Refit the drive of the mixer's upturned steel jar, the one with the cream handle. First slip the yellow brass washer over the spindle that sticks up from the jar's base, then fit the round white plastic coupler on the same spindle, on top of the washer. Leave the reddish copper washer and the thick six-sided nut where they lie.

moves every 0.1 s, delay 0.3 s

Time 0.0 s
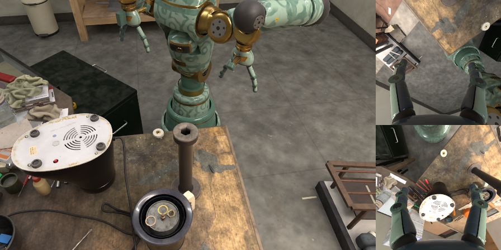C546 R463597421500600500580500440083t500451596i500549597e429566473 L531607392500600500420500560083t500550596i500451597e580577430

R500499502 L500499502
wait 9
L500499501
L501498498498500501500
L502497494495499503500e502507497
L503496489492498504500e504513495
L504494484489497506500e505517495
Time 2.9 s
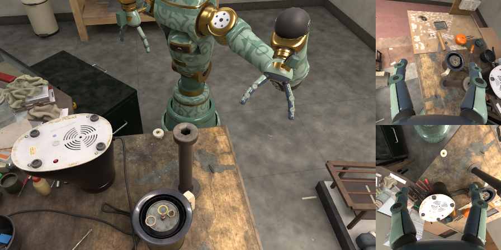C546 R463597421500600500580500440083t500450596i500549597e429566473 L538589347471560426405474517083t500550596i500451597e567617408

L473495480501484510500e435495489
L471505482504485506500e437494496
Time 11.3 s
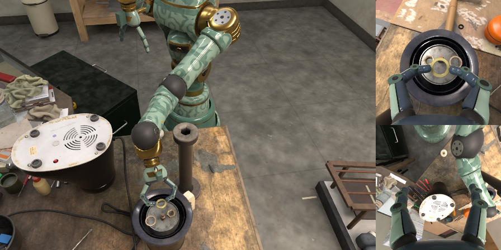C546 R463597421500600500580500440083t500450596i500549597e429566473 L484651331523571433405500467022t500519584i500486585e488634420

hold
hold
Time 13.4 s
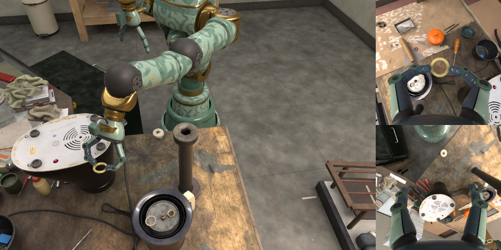C546 R463597421500600500580500440083t500450596i500549597e428565473 L457607325472572437409501541022t500519584i500486585e498594406

L494504510500516499500e502526491
Re500500499 L496508511500520499500e507515493
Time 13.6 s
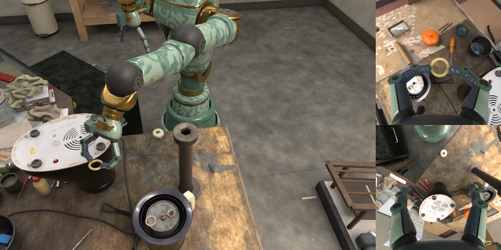C546 R463598421500600500580500440083t500450596i500549597e429566473 L455606326466572440413500549022t500519584i500486585e499586408

L501511509501520499500e508505495
Re500502498 L508515506501519500500e509500496
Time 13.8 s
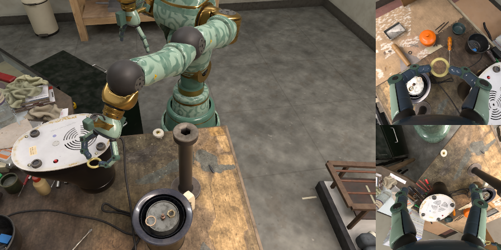C546 R463598421500600500580500440083t500450596i500549597e429566473 L454606327462572442416500555022t500519584i500486585e500590407

L512516503501516501500e508501496
L512513502500510500500e510512493
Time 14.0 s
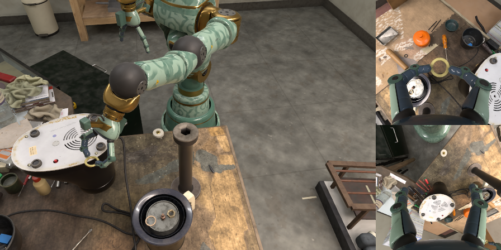C546 R463597421500600500580500440083t500450596i500549597e429566473 L453607328455573448425501567022t500519584i500486585e501594405

L508506503500506500500e505503498
L509507503501504500500e502496500
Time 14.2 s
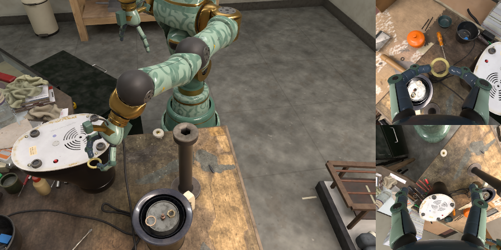C546 R463597421500600500580500440083t500450596i500549597e429565473 L454610329448573456436501577022t500519584i500486585e503594404

Re501503498 L513508502500505500500e512506495
L520511501500506500500e526518489
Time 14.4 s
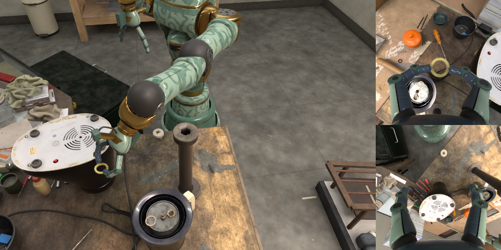C546 R463597421500600500580500440083t500450596i500549597e429566473 L456613328445573460442500582022t500519584i500486585e505596403

L526514501500506499500e534517489
L533518502502506499500e537514490
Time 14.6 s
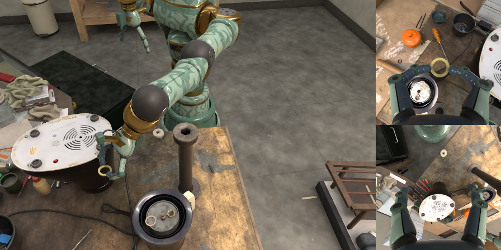C546 R463598421500600500580500440083t500450596i500549597e429566473 L458615328443573463445500583022t500519584i500486585e506595403

L533517502e532509493
L527510500501502500500e521504498
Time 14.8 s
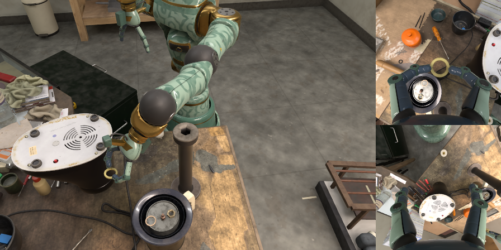C546 R463598421500600500580500440083t500450596i500549597e429566473 L461616327442573464448501585022t500519584i500486585e509598401

L523507500e516499499
L521505500
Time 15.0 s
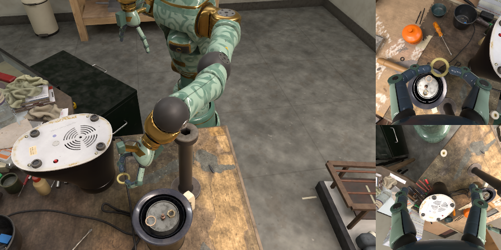C546 R463598421500600500580500440083t500450596i500549597e429566473 L468620327441574467452500588022t500518584i500486585e518602398

L518502501
L514503501
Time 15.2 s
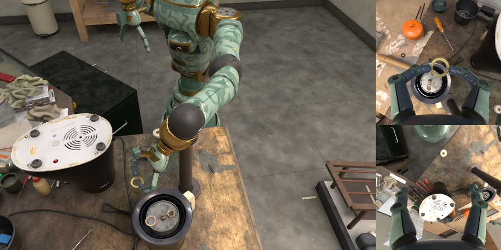C546 R463597421500600500580500440083t500450596i500549597e428566473 L474623326441574469453500588022t500518584i500486585e524603397

L509501501e502497501
L506500502
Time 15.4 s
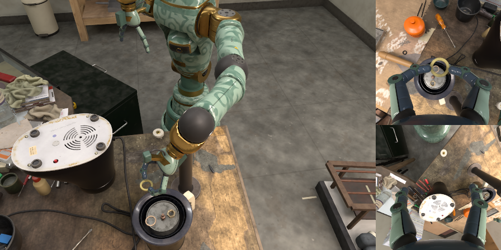C546 R463597421500600500580500440083t500450596i500549597e429566473 L478624325441574469453500588022t500518584i500486585e528602397

hold
hold
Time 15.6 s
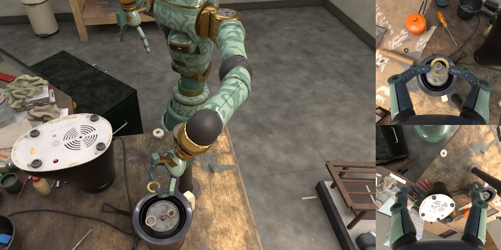C546 R463597421500600500580500440083t500450596i500549597e429566473 L482625325441574469453500588022t500518584i500486585e530603397

hold
hold
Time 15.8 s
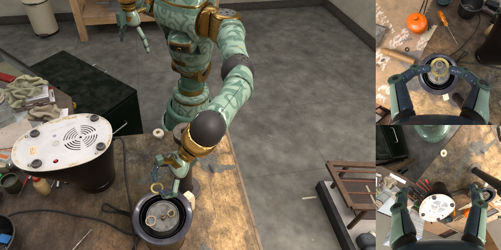C546 R463597421500600500580500440083t500450596i500549597e428566473 L483625325441574469453500588022t500518584i500486585e531602397

hold
L499498504
L499498505
hold
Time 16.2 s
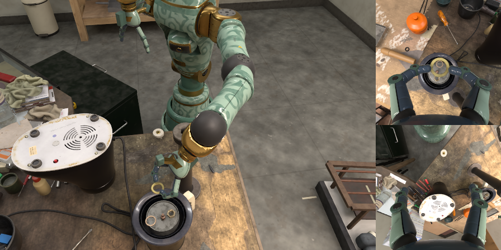C546 R463598421500600500580500440083t500450596i500549597e428566473 L483625325441574469453500588022t500518584i500486585e531602397

hold
hold
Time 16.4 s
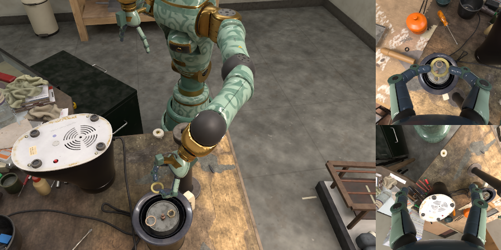C546 R463598421500600500580500440083t500450596i500549597e429566473 L483625325441574469453500588022t500518584i500486585e532602397

R500501502e499506497 L500501503
R500506502e495521491 L500507503e495513499
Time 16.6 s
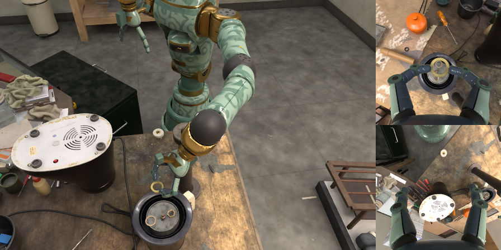C546 R463597421500600500580500440083t500450596i500549597e429566473 L483625325441574469453500588022t500518584i500486585e532602397

R499514501e492536485 L500514502e495524498
R499521500e492544484 L499521502e495531497
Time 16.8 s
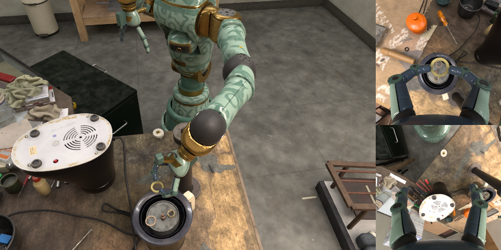C546 R463598421500600500580500440083t500450596i500549597e429566473 L483625325441574469453500588022t500518584i500486585e532602397

R499526501e493545485 L499526502500500499500e497535497
R500526502e494543487 L500526503e498535497
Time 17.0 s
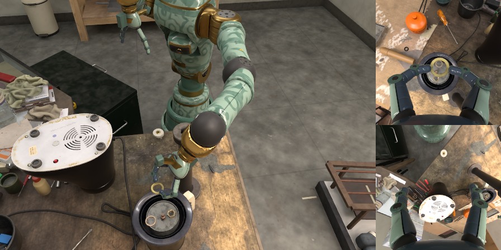C546 R463600421500600500580500440083t500450596i500549597e427570471 L483628325441574469453500588022t500518584i500486585e532605397

R500524502e496539488 L501523503e498532497
R500521502e498534490 L501520502e497528497
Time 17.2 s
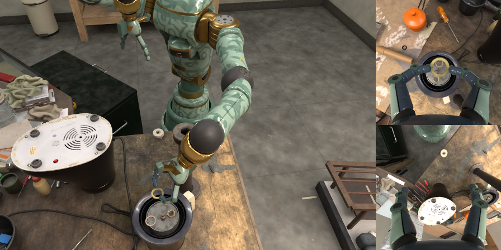C546 R462605420500600500580500440083t500450596i500549597e425579468 L482633325441574469453500588022t500518584i500486585e532611396

R500520502e499532491 L500519502e497528497
R500520502e499532491 L500520503e497530497
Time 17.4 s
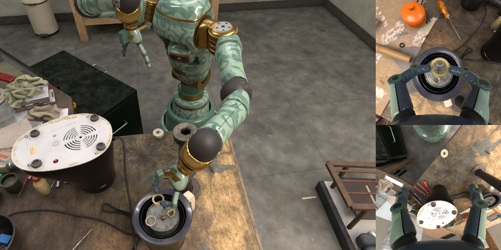C546 R462611420500600500580500440083t500450596i500549597e424588466 L483639325441575469453500588022t500518584i500486585e532619396

R500521502e499530492 L500520503e496531497
R501519502e499525494 L500518502e495530497
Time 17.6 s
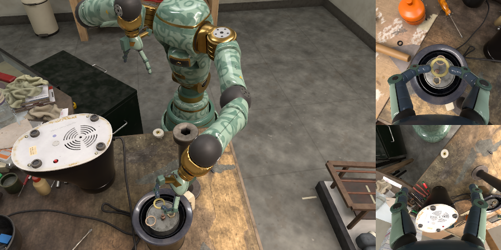C546 R462616420500600500580500440083t500450596i500549597e423596463 L483644325441575469453500588022t500518584i500486585e533625395

R501513503e500519496 L500512503e494526497
R501506503 Le494516499
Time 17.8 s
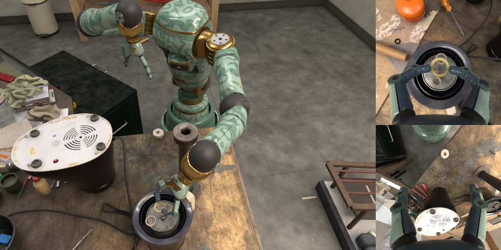C546 R462620420500600500580500440083t500450596i500549597e423602462 L483648325441575469453500588022t500518584i500486585e533632395

hold
R500499502 L500498502499500501500
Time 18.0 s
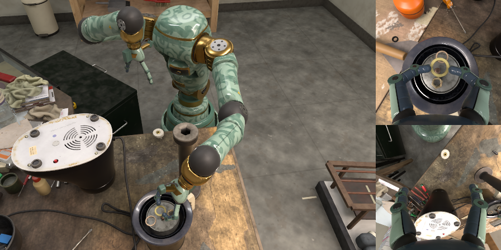C546 R463624420500600500580500440083t500450596i500549597e422608461 L483652325441575469453500588022t500518584i500486585e532639394

L500500502
hold
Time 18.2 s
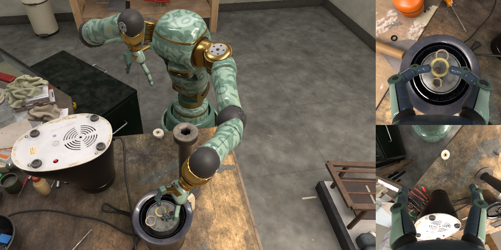C546 R463625421500600500580500440083t500450596i500549597e423610460 L483653325441575469453500588022t500518584i500486585e532643394

hold
L501502501
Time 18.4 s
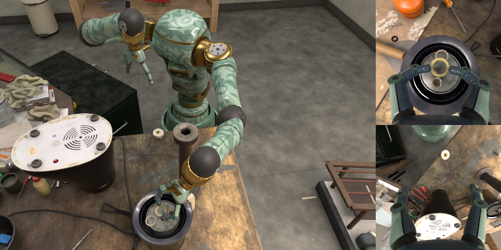C546 R463625421500600500580500440083t500450596i500549597e423610460 L483652325441574468453500588022t500518584i500486585e532643394

L502506500501499499500
L501508501
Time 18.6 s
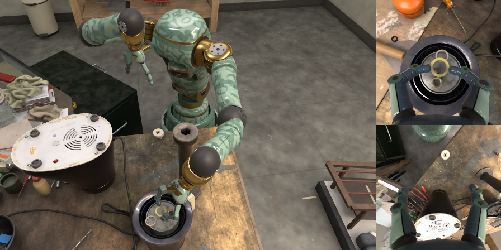C546 R463625421500600500580500440083t500450596i500549597e423610460 L483653325441574468453500588022t500518584i500486585e532643394

L500508502500500500500
L500508502
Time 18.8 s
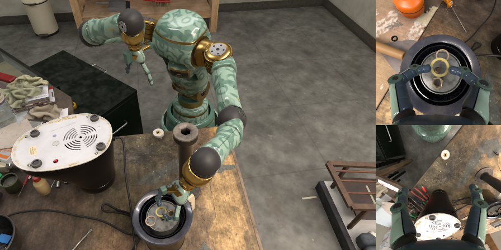C546 R463625421500600500580500440083t500450596i500549597e423610460 L483654325441574469453500588022t500518584i500486585e532643394

L500509502
L500509502
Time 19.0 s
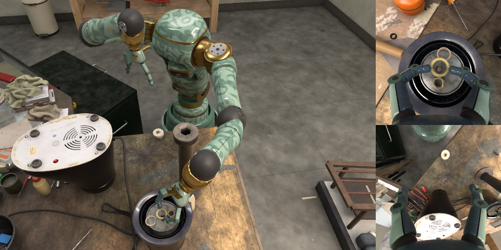C546 R463625421500600500580500440083t500450596i500549597e423610460 L483656325442575469452500588022t500518584i500486585e532644394

L500508502
L501506503
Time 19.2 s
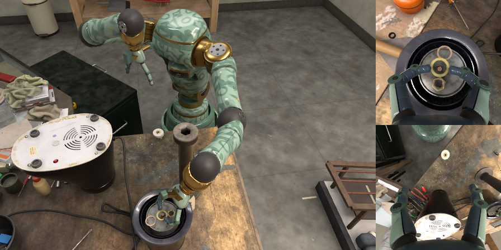C546 R463625421500600500580500440083t500450596i500549597e423610460 L483657325441575469453500588022t500518584i500486585e532645394

hold
L502500503
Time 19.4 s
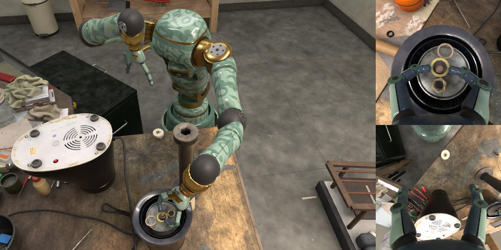C546 R463625421500600500580500440083t500450596i500549597e423610460 L483660325441575469453500588022t500518584i500486585e532646394

L503499504
hold
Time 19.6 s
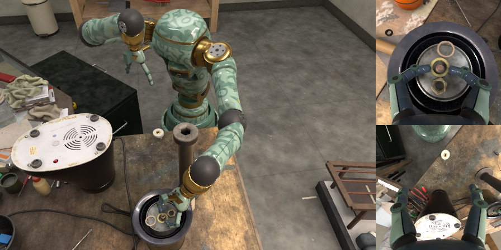C546 R463625421500600500580500440083t500450596i500549597e422610460 L484661325441575469453500588022t500518584i500486585e533647394

hold
hold
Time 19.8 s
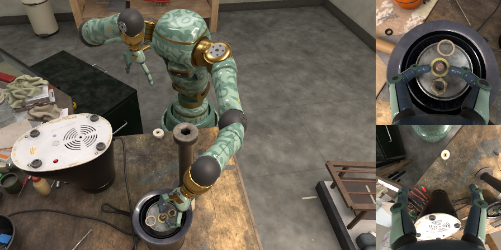C546 R463625421500600500580500440083t500450596i500549597e422610460 L484661325441575469453500588022t500518584i500486585e533648394

L499500501
L498501501
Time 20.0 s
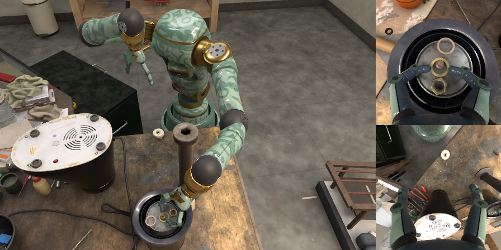C546 R463625421500600500580500440083t500450596i500549597e422610460 L484661326441575469453500588022t500518584i500486585e534648395

L499501501
L500501502
L500500502
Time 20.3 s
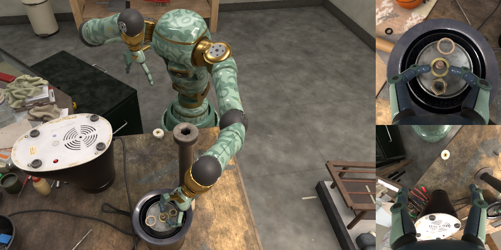C546 R463625421500600500580500440083t500450596i500549597e422610460 L484661325441575469453500588022t500518584i500486585e534648395

hold
hold
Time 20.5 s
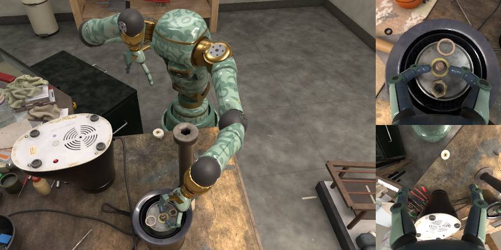C546 R463625421500600500580500440083t500450596i500549597e422610460 L484662325441575469453500588022t500518584i500486585e533648395

R495499505 Li500503499
R490499509e490497509 L500499502t500499500i500501500
R487500512e487493514 L500493502t500502500i500498500
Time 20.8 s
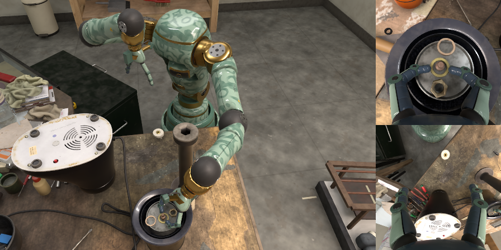C546 R463625421500600500580500440083t500450596i500549597e423610460 L484662325441575469453500588022t500518584i500486585e533648395

R485500513e485493517 L500486502t500504500i500496500
R483499514e485493518 L502478503t500507500i500491500
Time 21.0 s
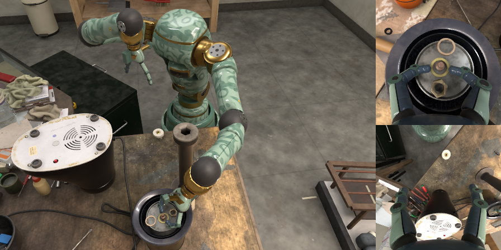C546 R461625422500600500580500440083t500450596i500549597e422610461 L484662325441575469453500588022t500519584i500486585e533648395

R482499515e485493520 L507474506t500505500i500492500
R482499515e486493521 L522476514500505500500t500502500
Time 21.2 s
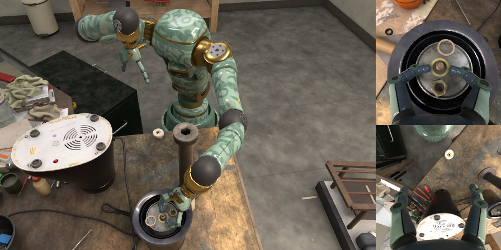C546 R459625424500600500580500440083t500450596i500549597e419609464 L484660325441575469453500588023t500519584i500485585e533648395

R481499516e486494522 L537481522500510500500
R481499517e487494522 L545487526500512500500
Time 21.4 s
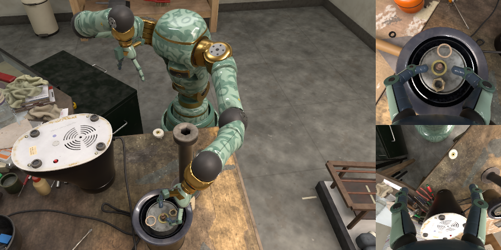C546 R455625427500600500580500440083t500450596i500549597e416607468 L485655326441575469453500588032t500523584i500481585e533645394

R480499517e488494523 L546493528500512500500
R479500516e489495524 L542498533500512500500
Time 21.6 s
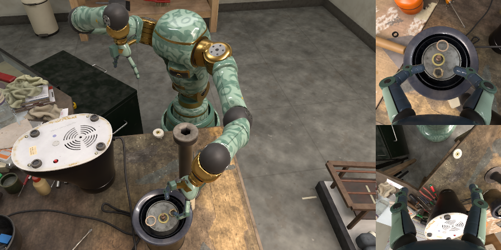C546 R451625430500600500580500440083t500450596i500549597e413605473 L490651329440575472457500590037t500525584i500477585e537644394

R480500516e490496523 L537501538500512500500
R482499515e492496521 L528503543500511501500
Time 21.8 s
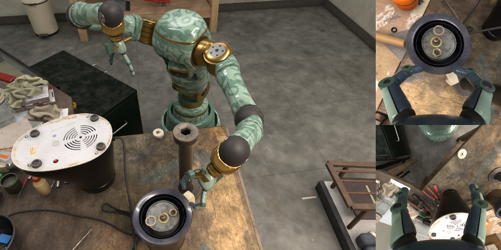C546 R447625433500600500580500440083t500450596i500549597e410604478 L500649334438575477465500594037t500524584i500477585e545645396

R483499514e494496520 L520505545500511501500
R486500511e496497515 L511506539500509500500e538476527
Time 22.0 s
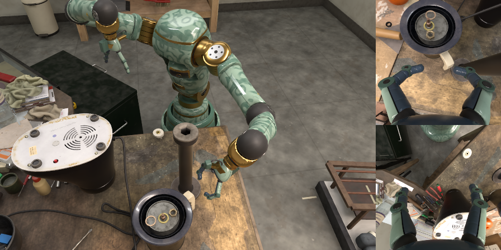C546 R442625436500600500580500440083t500450596i500549597e407602483 L509649341436575483474500596037t500524584i500477585e555646400

R490499508e498498510 L501505530501507499500e520486517
R493499506e498499507 L497505525501506500500e505512507
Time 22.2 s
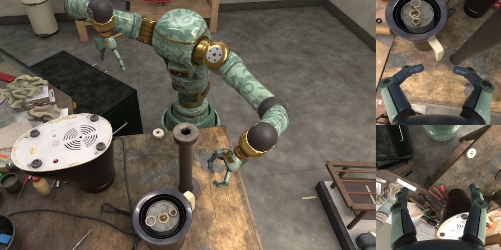C546 R439625439500600500580500440083t500450596i500549597e405601488 L515649351434574487481500598037t500524584i500477585e565646406

R494500505 L500506523500505500500e500528505
R494500506 L501505524500505500500
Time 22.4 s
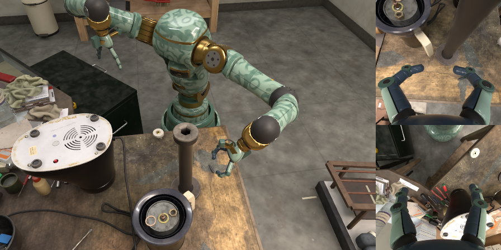C546 R436625441500600500580500440083t500450596i500549597e404600492 L516650358434574491488500599037t500524584i500477585e574641412

R492499508 L495507533500507500500
R490499509 L488510544500510500500
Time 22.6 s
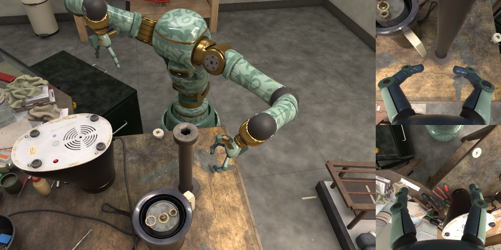C546 R434625442500600500580500440083t500450596i500549597e404600494 L515652363433574495492500600037t500524584i500477585e576642414

R493500507 L482512548500512500500
L477513546500512500500
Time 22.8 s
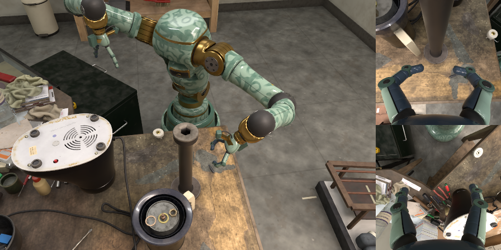C546 R433625443500600500580500440083t500450596i500549597e403601495 L515653368433574498496500600037t500524584i500477585e575649415

L472513543500512500500
L467513541500512500500
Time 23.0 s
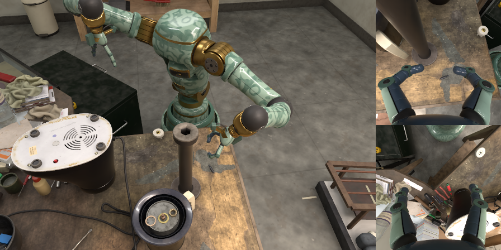C546 R431625445500600500580500440083t500450596i500549597e402601497 L512656378433574503504500600037t500524584i500477585e575655418

R500499501 L464514539500512500500
L463514537500512500500
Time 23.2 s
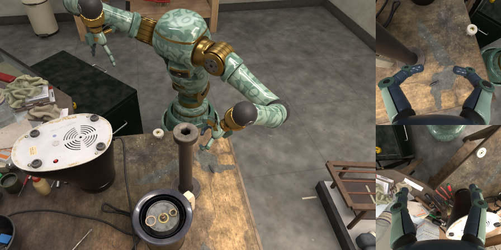C546 R431625445500600500580500440083t500450596i500549597e402602498 L507659387434575509513500599037t500524584i500477585e575660420

L462514535501512501500e485498483
L463514534500512501500e474510482
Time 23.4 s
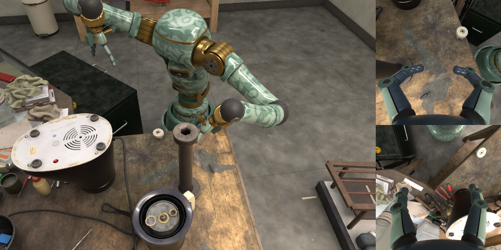C546 R431625445500600500580500440083t500450596i500549597e402602498 L499662396435575514522500598037t500524584i500477585e574661420

L467514531500512500500
L472514526500512500500
